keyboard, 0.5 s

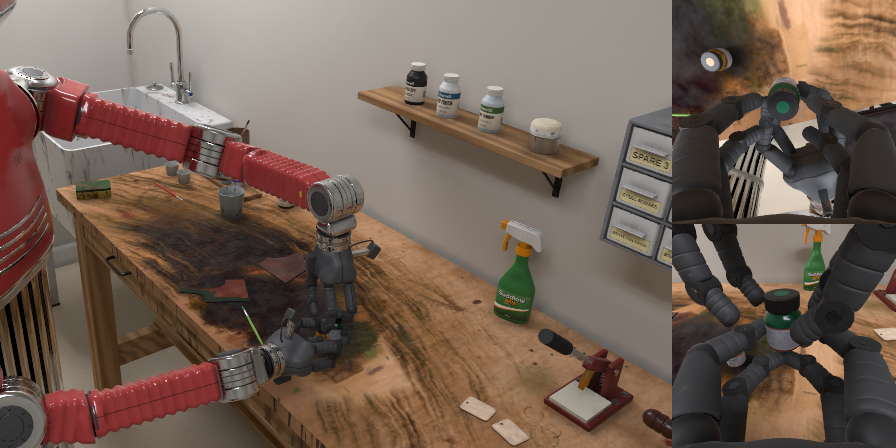R 35 770 1075, 68 17 72, 73 0 -69, 26, tips 18 -21 146, 18 21 146, -18 5 145, -18 -4 145. L 27 723 1075, 1 100 0, 38 0 -92, 40, tips 19 28 147, 18 -28 147, -18 -28 146, -18 28 147. Camera 874, 2 45 89, 100 -5 0

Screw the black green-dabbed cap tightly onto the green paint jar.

R> x15 thumb 1 0 -1 L> a3 x11 thumb 0 -7 0 index 0 5 0 middle 0 5 0 ring 0 -5 0
